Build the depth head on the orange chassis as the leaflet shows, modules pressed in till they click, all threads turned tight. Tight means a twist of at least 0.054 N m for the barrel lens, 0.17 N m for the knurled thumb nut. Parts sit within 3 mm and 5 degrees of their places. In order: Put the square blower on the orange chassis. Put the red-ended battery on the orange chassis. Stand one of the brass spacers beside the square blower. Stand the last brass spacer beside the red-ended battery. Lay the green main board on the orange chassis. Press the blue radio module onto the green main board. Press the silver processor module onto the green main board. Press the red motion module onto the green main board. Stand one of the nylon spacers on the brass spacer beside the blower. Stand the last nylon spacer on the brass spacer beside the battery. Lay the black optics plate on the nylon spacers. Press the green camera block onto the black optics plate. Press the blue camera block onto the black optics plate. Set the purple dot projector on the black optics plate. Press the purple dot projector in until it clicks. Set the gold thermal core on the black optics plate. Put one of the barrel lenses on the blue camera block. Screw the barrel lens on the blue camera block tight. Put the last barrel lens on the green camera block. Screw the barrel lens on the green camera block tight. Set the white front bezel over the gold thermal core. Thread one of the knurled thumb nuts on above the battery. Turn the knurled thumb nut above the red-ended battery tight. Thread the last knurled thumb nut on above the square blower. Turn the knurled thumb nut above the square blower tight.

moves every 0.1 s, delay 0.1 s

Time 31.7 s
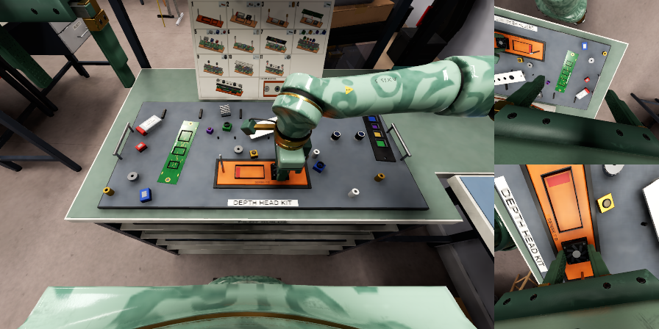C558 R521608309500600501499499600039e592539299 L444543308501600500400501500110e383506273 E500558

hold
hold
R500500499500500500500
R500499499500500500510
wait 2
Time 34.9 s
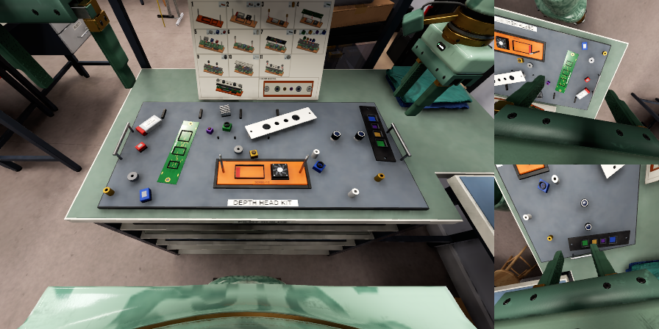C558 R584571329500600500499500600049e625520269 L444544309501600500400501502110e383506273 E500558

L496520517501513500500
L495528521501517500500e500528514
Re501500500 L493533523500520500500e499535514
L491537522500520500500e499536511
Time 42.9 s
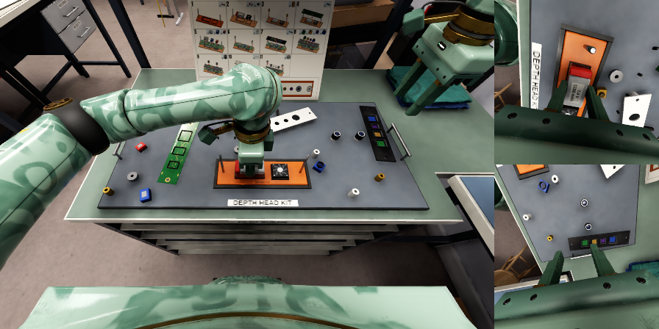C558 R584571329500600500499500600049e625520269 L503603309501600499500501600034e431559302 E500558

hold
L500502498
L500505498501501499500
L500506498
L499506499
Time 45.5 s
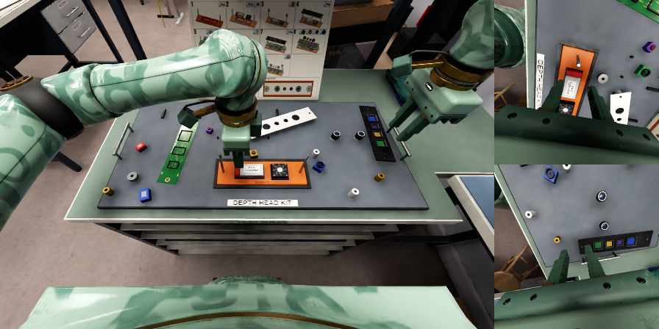C558 R585583320501600500499500600030e630526263 L497593310502600500501500600044e424551303 E500558

R501538473500501500500 L448488516e457494487
R501532477 L444498516e456502482
R501522484 L443503516e459506479
R501515489 L443505516499500501500e462507477
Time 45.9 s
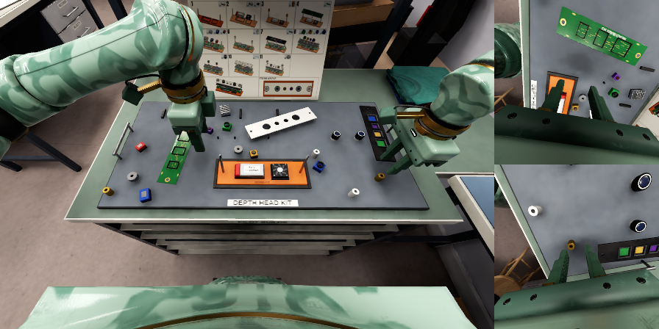C558 R585601307501600500500500600030e634533256 L473587318502600500501500600044e406548297 E500558

R500507494 L444505517e466507476
R500502498 L445505516e470506476
L450505514e476505478
L458504512e482504482
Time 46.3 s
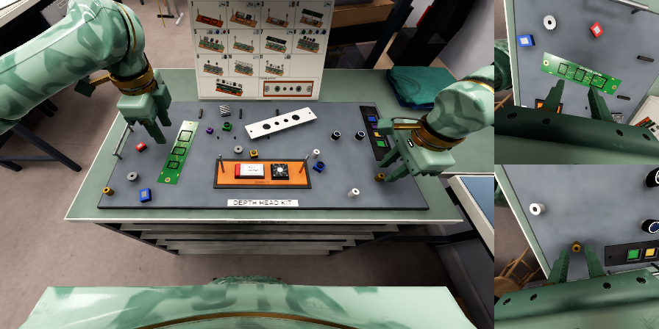C558 R586604305501600500500500600030e635534254 L449589326502600500501500600044e391551287 E500558

L469503509e488503488
L479502506
L490501503500500501500
L497499500
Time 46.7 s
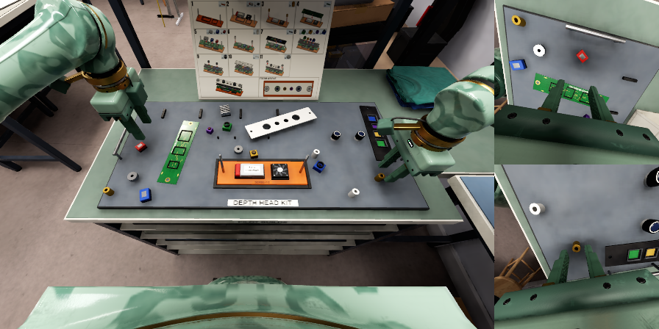C558 R586604305501600500500500600030e635534254 L437590329501600500501500600044e385552281 E500558

hold
hold
R499507499
R499514499501500499500
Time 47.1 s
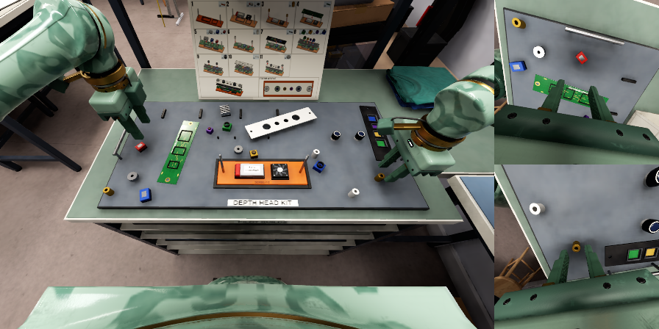C558 R585604305501600500500500600030e635534254 L436590329500600500501500600044e385552281 E500558

R500516499
R500513499
R500507500
hold
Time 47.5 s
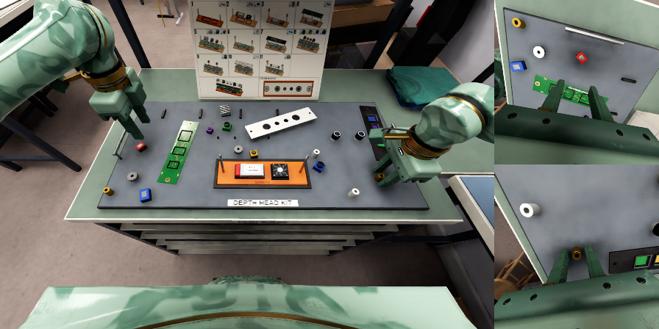C558 R585610305501600500500500600030e634536255 L436590329500600500501500600044e385552281 E500558

hold
R500499499500500500470
hold
hold
hold
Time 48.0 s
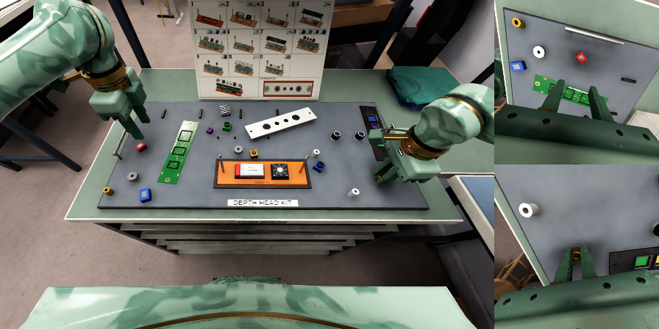C558 R585610305501600500500500600014e634536255 L436590329500600500501500600044e385552281 E500558

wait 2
R498487500
R493473500
R479463501
R465459502500500501500
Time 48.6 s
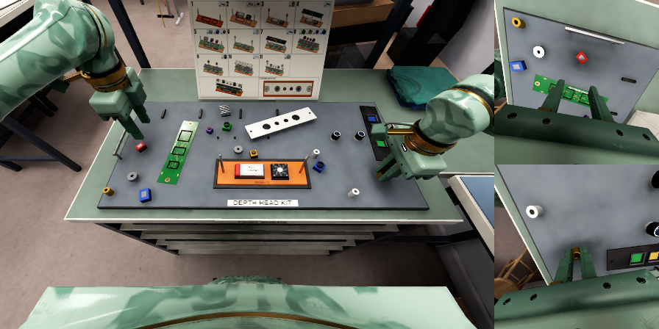C558 R584605305501600501500499600014e634535255 L436590329500600500501500600044e385552281 E500558

R457459503
R453461503e478479537 L500500500
R449468503e472479541
R445477504e466482543
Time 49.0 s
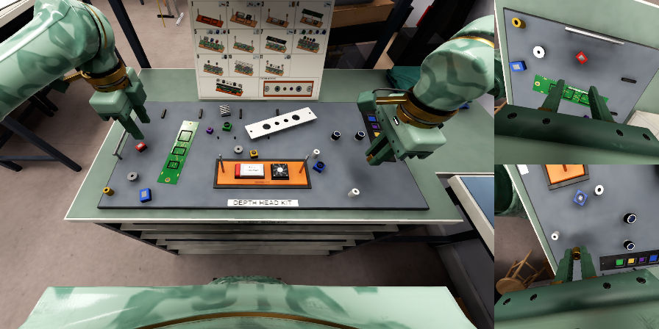C558 R567587306501600501500499600014e628527267 L437590329500600500501500600044e385552281 E500558

R444487504
R446495504
R457499503
R468500502
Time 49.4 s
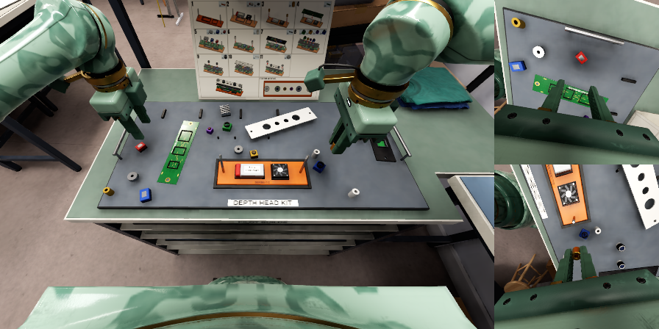C558 R544581308501600501500499600014e612522285 L437590329500600500501500600044e385552281 E500558

R483505501
R495508501500500501500
R500505500
hold
